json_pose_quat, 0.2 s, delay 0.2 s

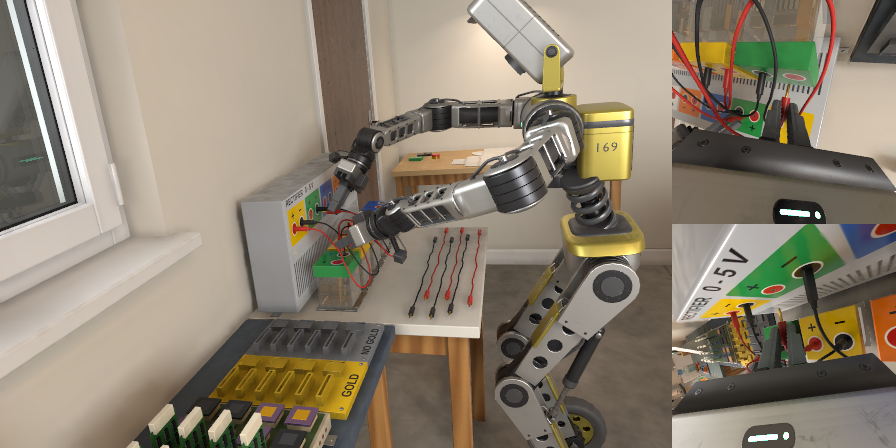R 584 135 217, 42 50 -76, -2 -83 -56, 10. L 526 269 168, 81 -39 -45, 44 90 2, 10. Base. Camera 144 1418 579, 31 -91 -29, -95 -29 -11
{"right": {"position": [0.584, 0.135, 0.217], "rotation": [0.284, -0.934, 0.074, -0.204], "gripper": 0.010}, "left": {"position": [0.526, 0.269, 0.168], "rotation": [0.514, 0.195, 0.828, -0.112], "gripper": 0.010}, "base": [0.000, 0.000, 0.000]}

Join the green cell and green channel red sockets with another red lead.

{"right": {"position": [0.603, 0.139, 0.213], "rotation": [0.292, -0.932, 0.065, -0.206], "gripper": 0.000}, "left": {"position": [0.537, 0.270, 0.163], "rotation": [0.523, 0.182, 0.825, -0.116], "gripper": 0.000}}
